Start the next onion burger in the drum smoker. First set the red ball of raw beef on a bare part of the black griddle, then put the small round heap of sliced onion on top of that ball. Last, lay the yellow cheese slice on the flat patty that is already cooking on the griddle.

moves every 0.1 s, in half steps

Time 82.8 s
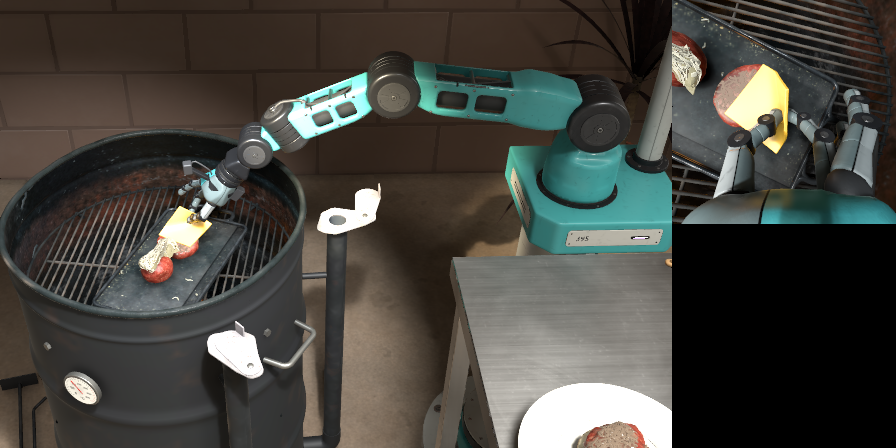C539 R430783609438579499482488598000t500492623i519565622m500506624r481565622

R490456507510488501500
R487452506510486501500
R486454507512486499500
R486460504510486501500
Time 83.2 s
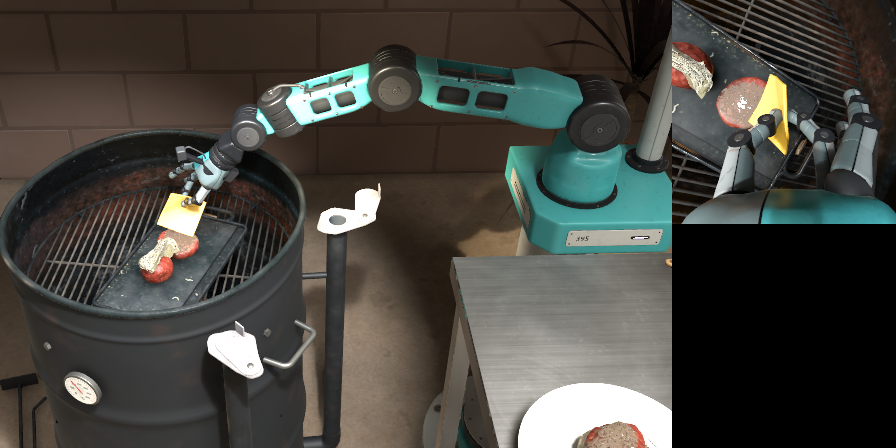C539 R427773611439579499472479594000t500492623i519565622m500506624r481565622

R489466502508488502500
R492474503507492500500
R494482502504496499500
R497492502
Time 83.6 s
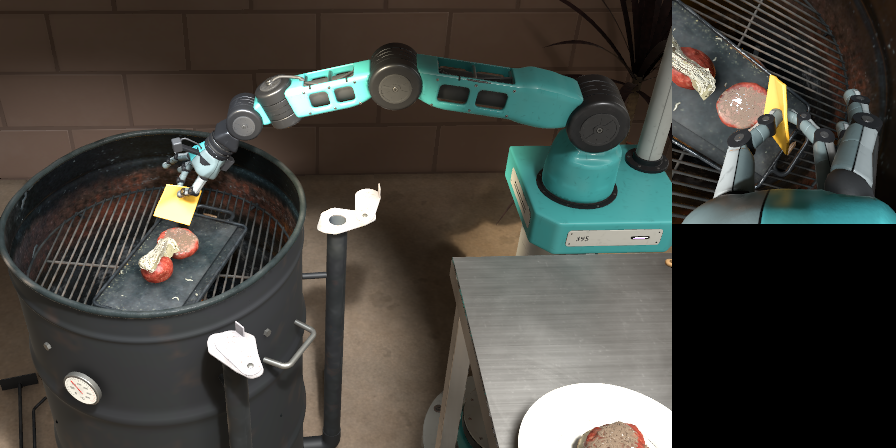C539 R426768612438579499467475591000t500492623i519565622m500506624r481565622

R498498501500498500500
hold
R500500500
hold
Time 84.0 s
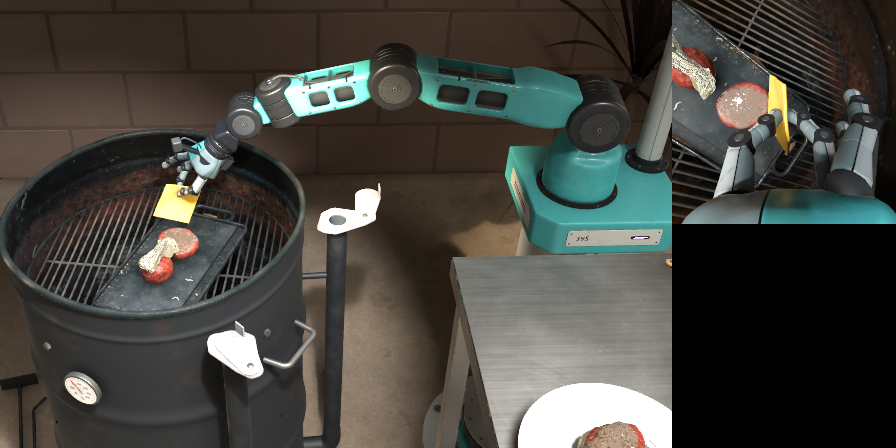C539 R426768611439579498466475591000t500492623i519565622m500506624r481565622

hold
hold
hold
hold
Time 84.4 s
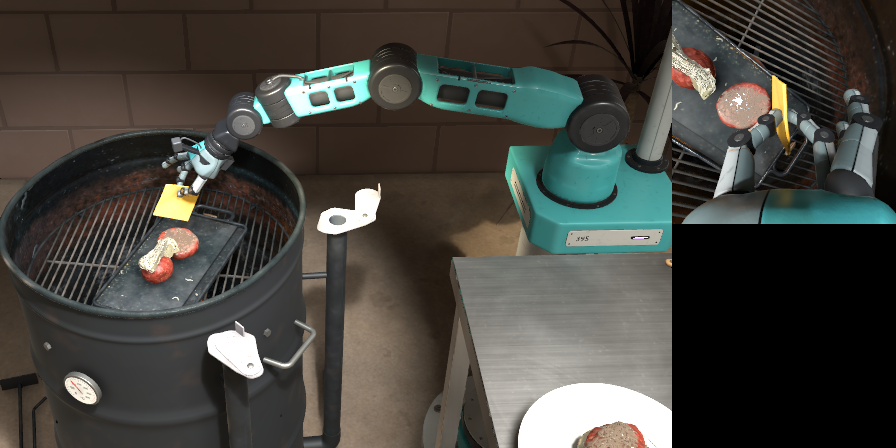C539 R426768611439579498466475591000t500492623i519565622m500506624r481565622

hold
hold
hold
hold
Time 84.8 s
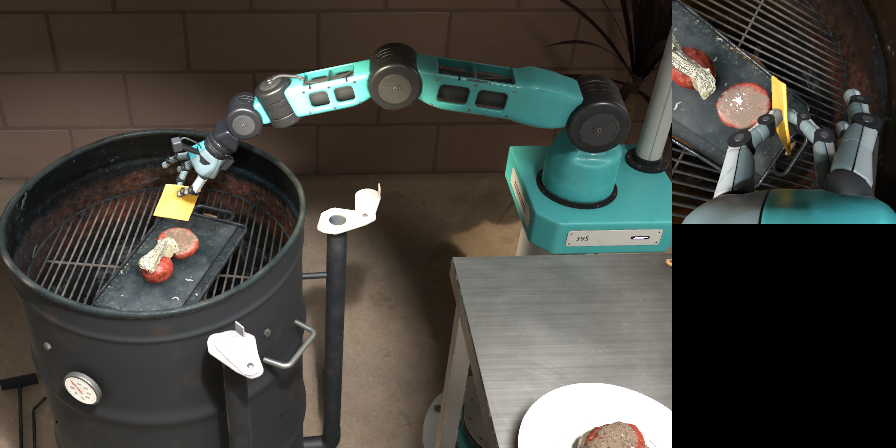C539 R426768611439579498466475591000t500492623i519565622m500506624r481565622

hold
hold
hold
hold
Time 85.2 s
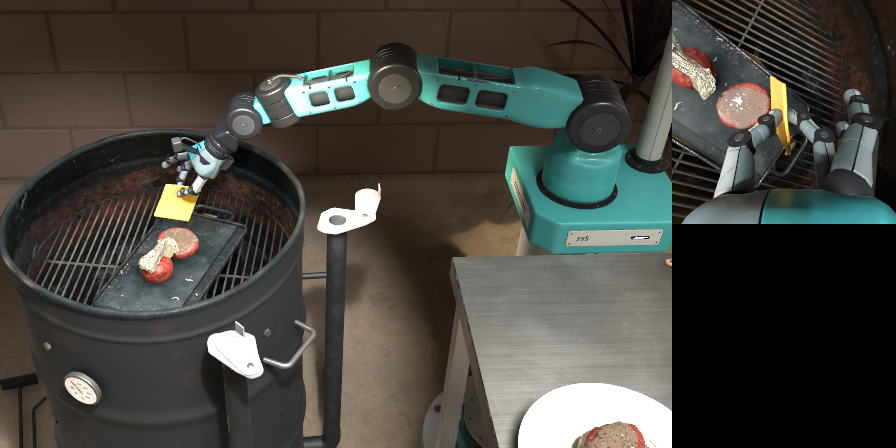C539 R426768611439579498466475591000t500492623i519565622m500506624r481565622

hold
R493510500
R486520500
R484528494
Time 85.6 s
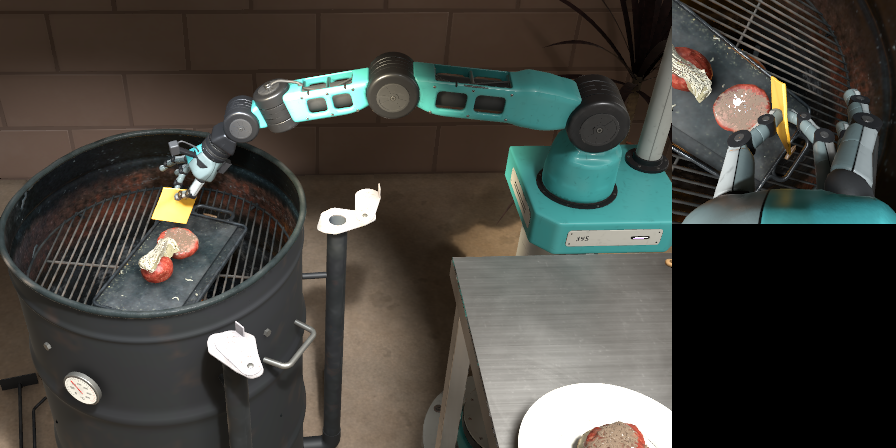C539 R424770611439579498466475591000t500492623i519565622m500506624r481565622

R487526487
R497520478
R507512471
R512508468
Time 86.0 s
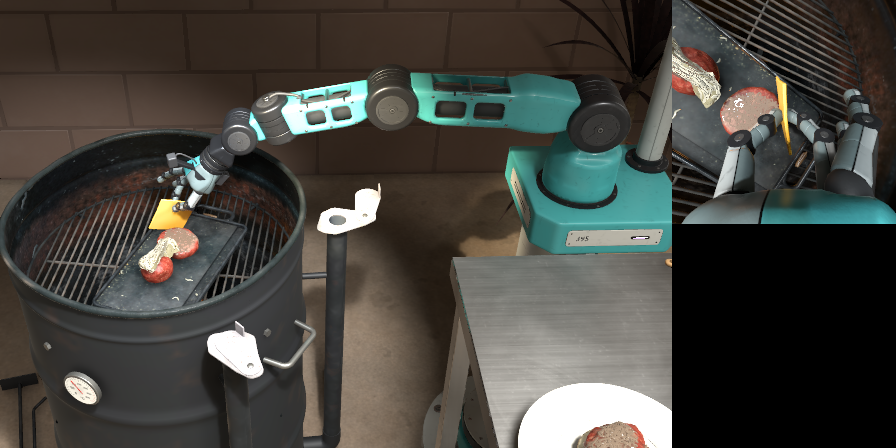C539 R424774606439579498466476591000t500492623i519565622m500506624r481565622

R510512469
R510514469
R511520473
R509520477500502500500
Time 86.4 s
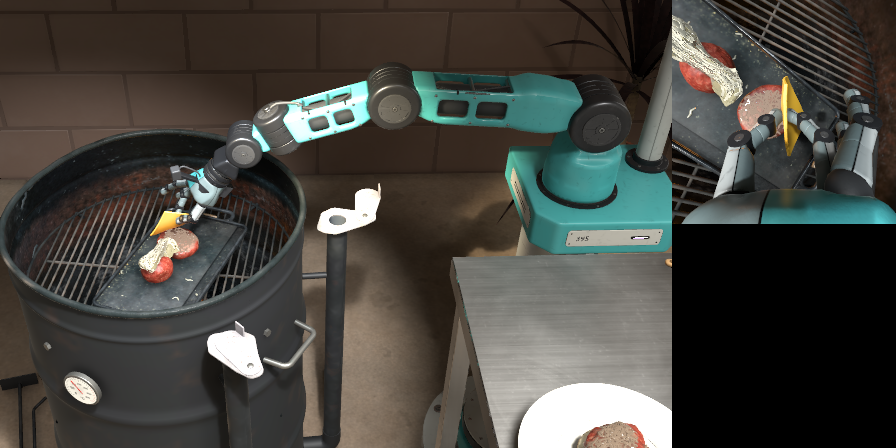C539 R426778600438579498466475591000t500492623i519565622m500506624r481565622

R508522483497504499500
R505520489497504499500
R502516496497504499500
R501508497
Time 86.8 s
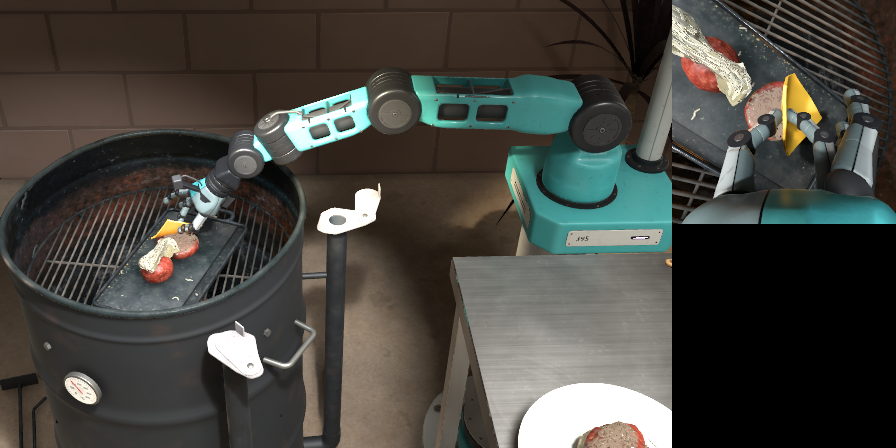C539 R427781598439579499469477592000t500492623i519565622m500506624r481565622

hold
hold
hold
R502506496
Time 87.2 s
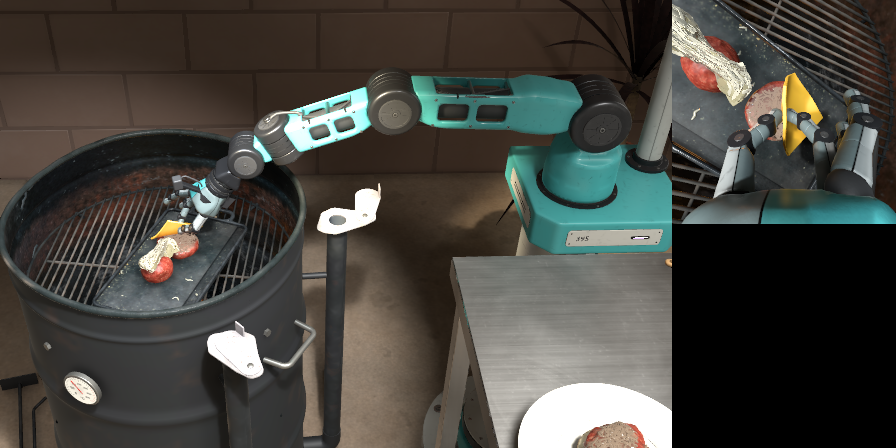C539 R427782598439579499469477592000t500492623i519565622m500506624r481565622

R504512492498502501500
R503514491
R503510491497502499500
R504510492497502499500
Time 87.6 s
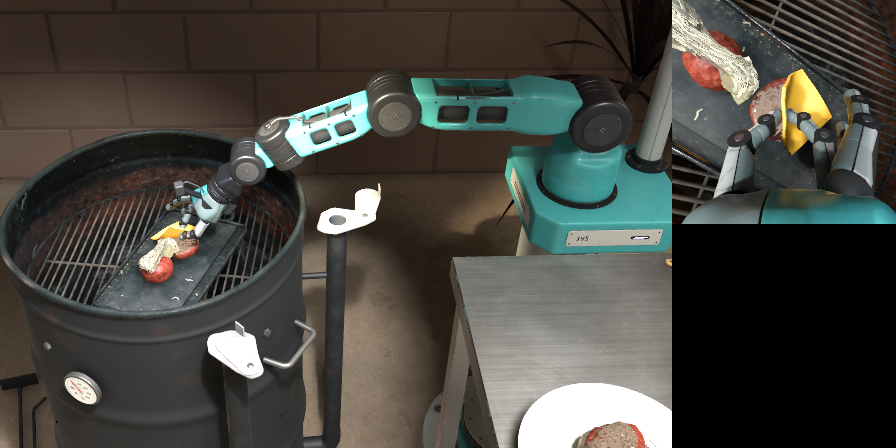C539 R428784596439579499471479593000t500492623i519565622m500506624r481565622

R502508496
R502506503500502500500
R503502512
R502500518
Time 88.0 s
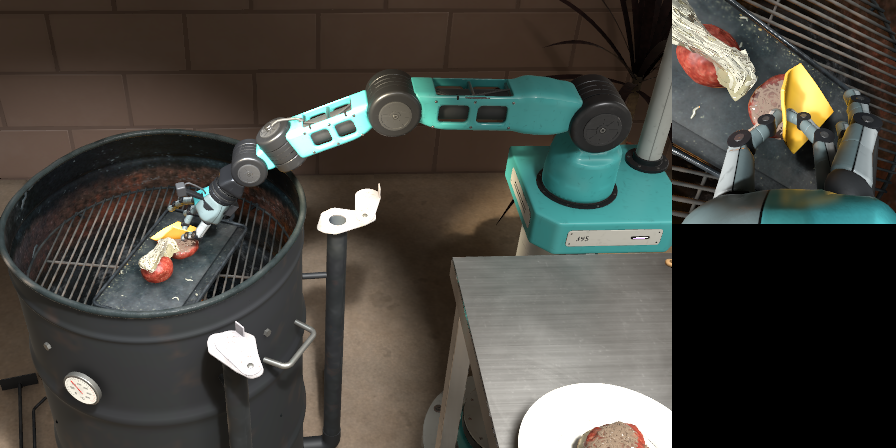C539 R429785598438579499472479594000t500492623i519565622m500506624r481565622

R501502519
R503502515
R503502512
R501500509
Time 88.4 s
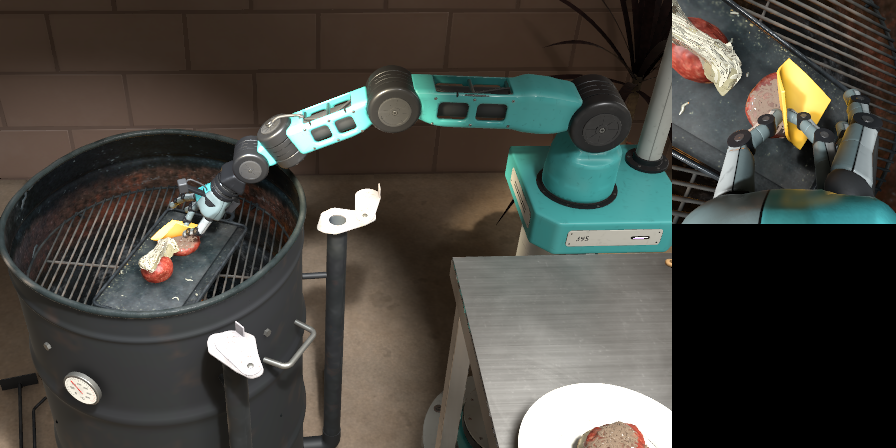C539 R429786600438579499471479593000t500492623i519565622m500506624r481565622

hold
R500500500
hold
hold
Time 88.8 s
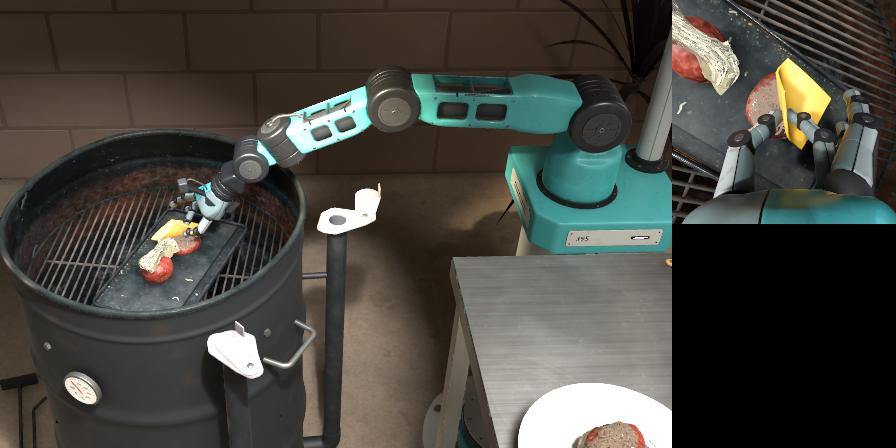C539 R429786601438579499471479593000t500492623i519565622m500506624r481565622

R504496495
R506492491
R506490491
R506490494
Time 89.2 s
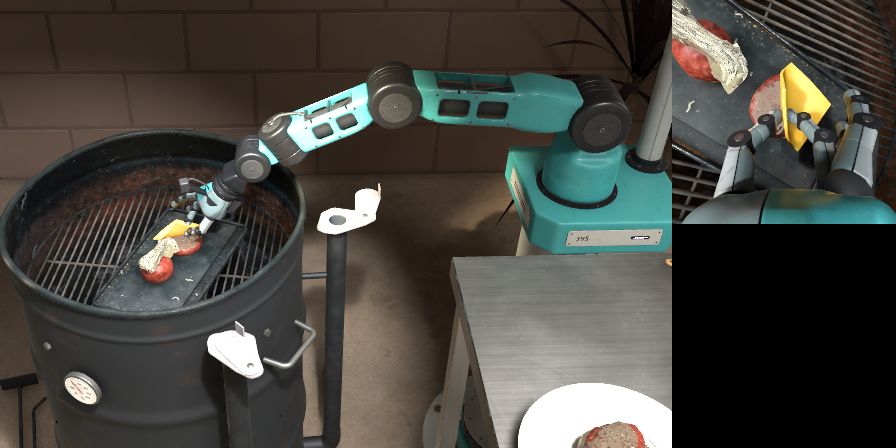C539 R430784599438579499472479593000t500492623i519565622m500506624r481565622

R504494495
hold
hold
hold
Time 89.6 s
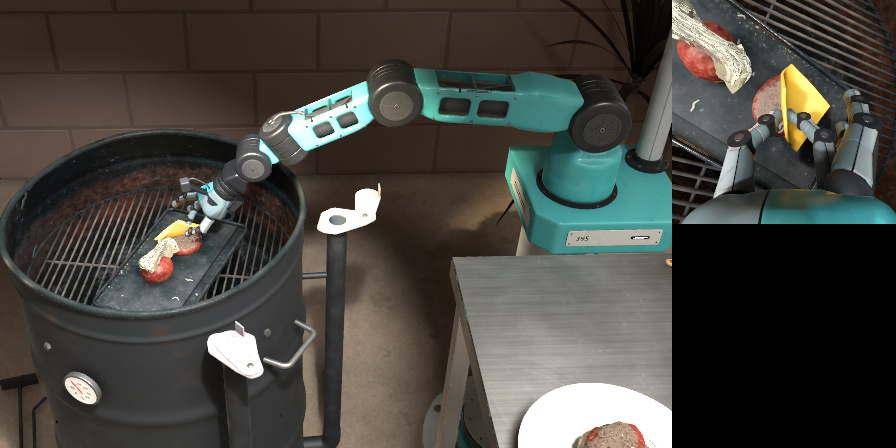C539 R430784599438579499472479593000t500492623i519565622m500506624r481565622

Rt500508496i500502499m500487494r500502499
Rt500491500i500509495m500506499r500509495
Rt500472500i500515492m500528500r500517490
Rt500468499i500516490m500535499
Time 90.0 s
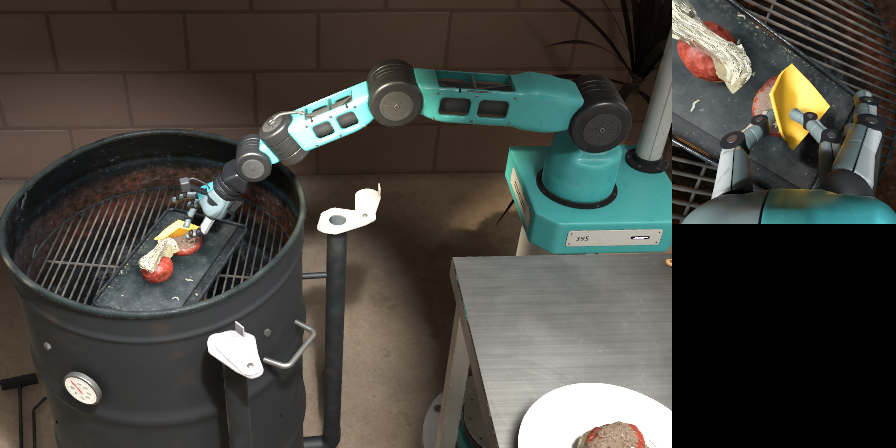C539 R430784599438579499471479593025t500479624i519576616m500519624r481576616

Rt500471498i500513491m500530499r500510493
Rt500483498i500505496r500507494
Ri500505495r500505496
Ri500503497
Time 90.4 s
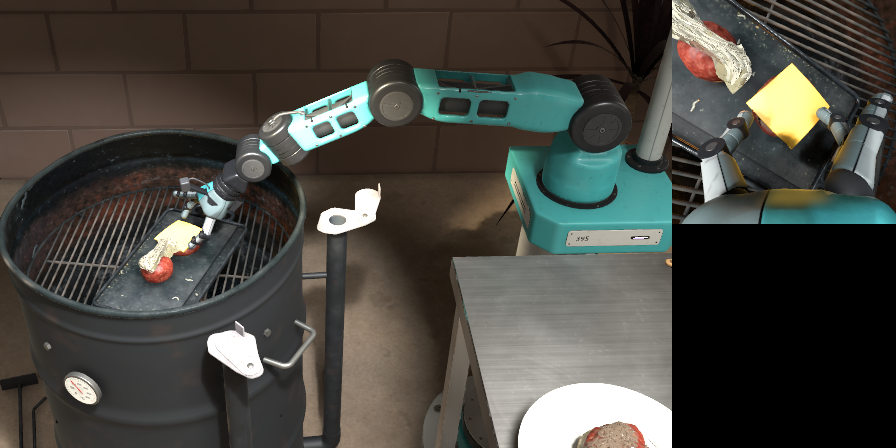C539 R430784599438579499471479593068t500458622i519584610m500541623r481585609

Rm500501500
Ri500503497
R500498500
hold
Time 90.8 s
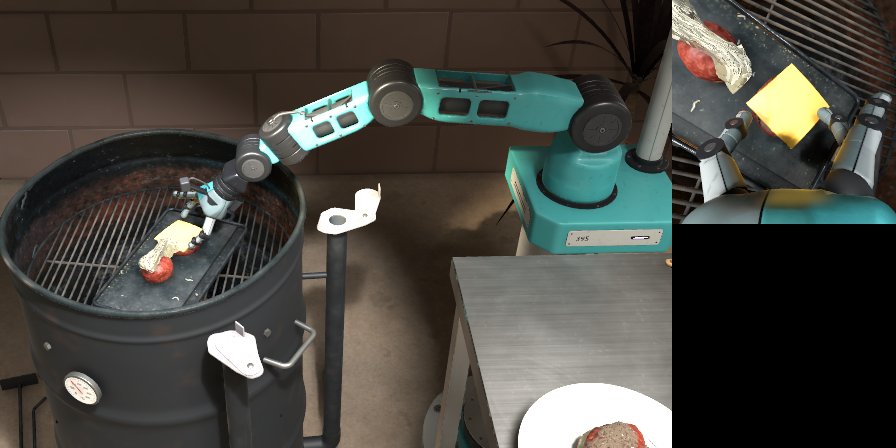C539 R430783599438579499471479593070t500458622i519583611m500542623r481586608

R503496501
R503494501
R504486499
R507476500
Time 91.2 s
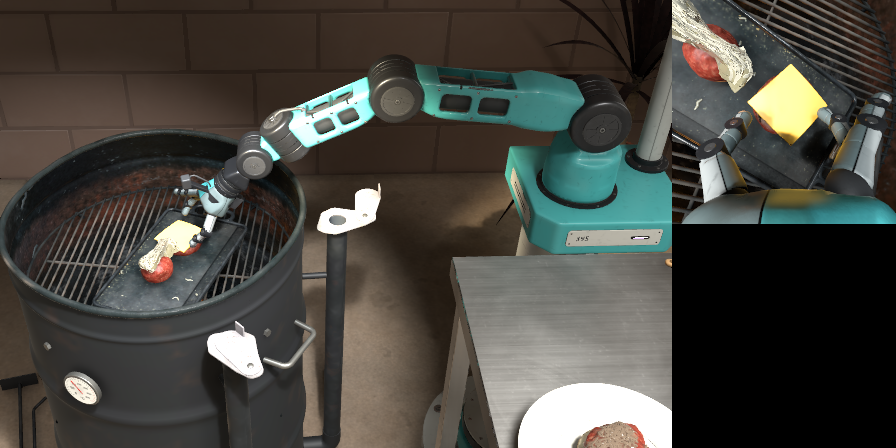C539 R431781599438579499471479593070t500457622i519583611m500542623r481586608

R511460498
R516448499
R523434499
R531424499
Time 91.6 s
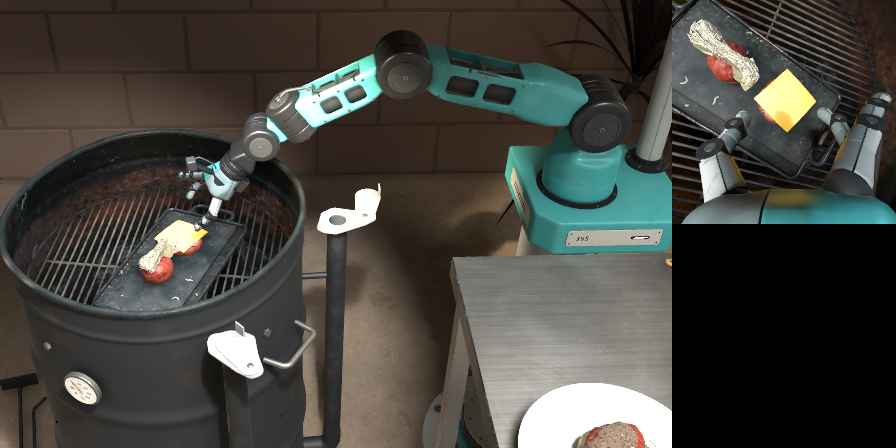C539 R435771599438579499472479593070t500457622i519583611m500542623r481586608

R538416499
R544416501
R547420502
R544430501
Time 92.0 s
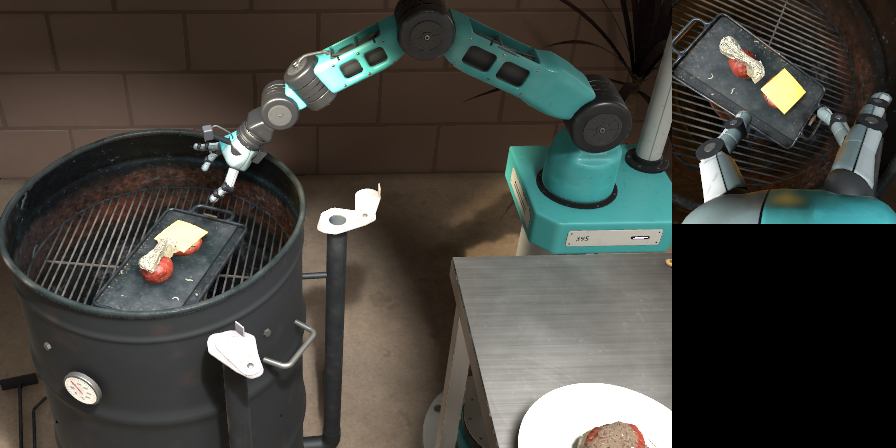C539 R445751599438579499472479593070t500457622i519583611m500542623r481586608

R537442501
R528452503
R518468502
R508486502
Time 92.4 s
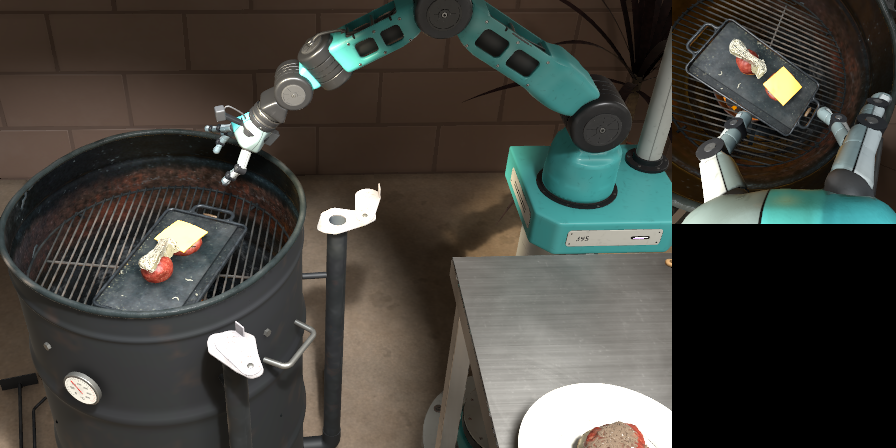C539 R450743599438579499472479593070t500457622i519583611m500542623r481586608

R503498501
hold
hold
hold
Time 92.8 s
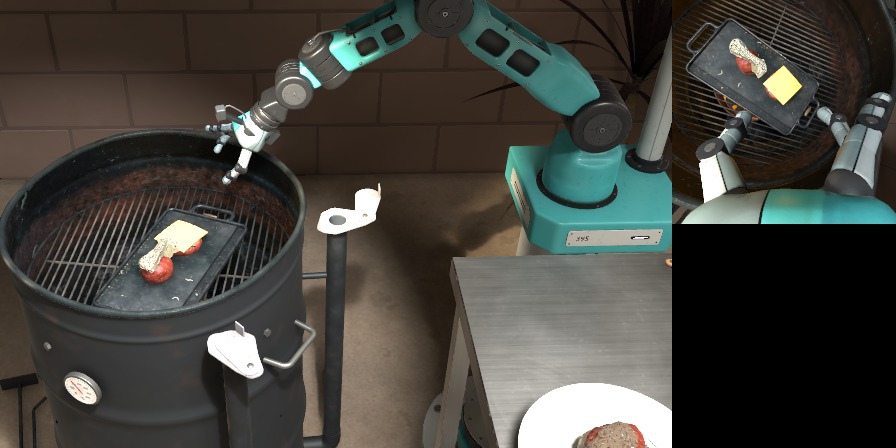C539 R451742599438579499471479593070t500457622i519583611m500542623r481586608

hold
hold
hold
hold
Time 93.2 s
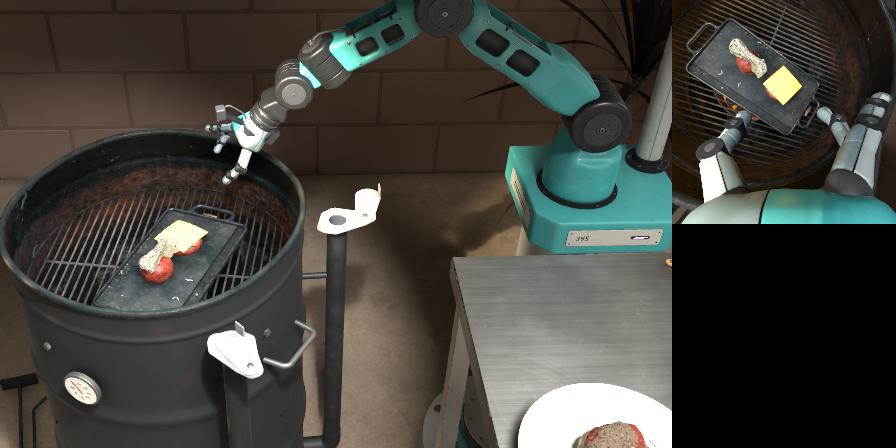C539 R451742599438579499471479593070t500457622i519583611m500542623r481586608

hold
hold
hold
hold
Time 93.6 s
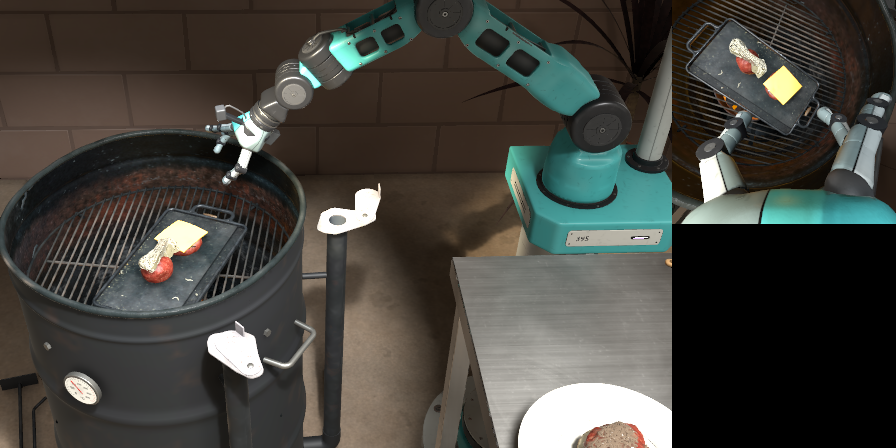C539 R451742599438579499471479593070t500457622i519583611m500542623r481586608

hold
hold
hold
hold
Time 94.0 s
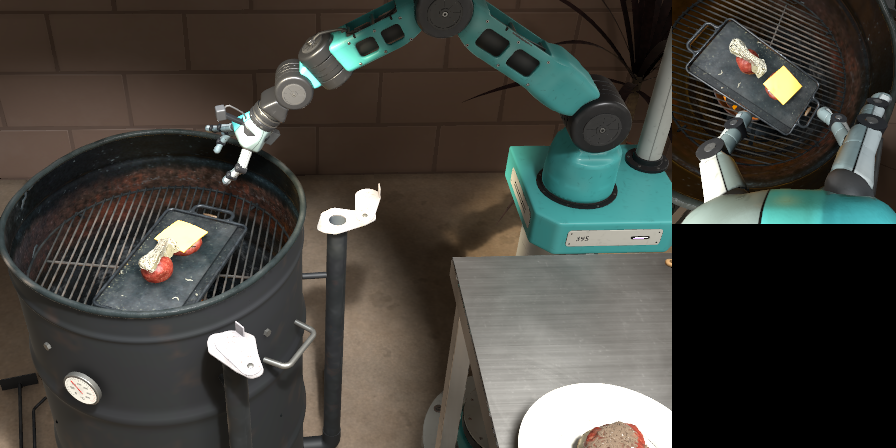C539 R451742599438579499471479593070t500457622i519583611m500542623r481586608

done
